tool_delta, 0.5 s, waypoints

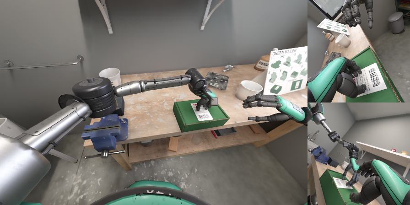R 394 334 263, -69 64 34, -57 -77 29, 60, tips 15 9 124, 21 84 126, 4 84 125, -12 84 122, -27 87 110. L 251 406 348, -1 100 5, -95 0 -30, 31, tips 16 -24 125, 21 -70 125, 4 -69 125, -13 -70 121, -28 -72 109. Base. Head 4 43. Camera 500, 0 72 69, 100 0 0

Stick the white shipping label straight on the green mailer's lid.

R500500500500500500501t500500500i500500500m500500500r500500500l500500500 L535505509500500500501t499500500i500500500m500500500r500500500l500500500 B500500500 E499500
